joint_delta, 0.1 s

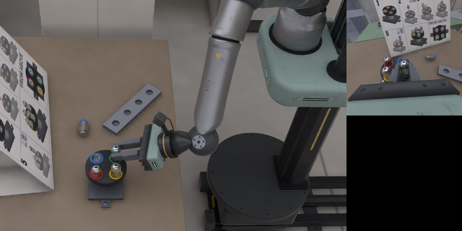R joints -39 58 22 88 -107 67 -43, 585 428 105, 89 -16 -42, -18 -98 0, 23. Torso joints 582. Camera 614 1301 1273, -11 -64 -76, -99 7 9

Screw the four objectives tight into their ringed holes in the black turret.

R504507507498493505502491
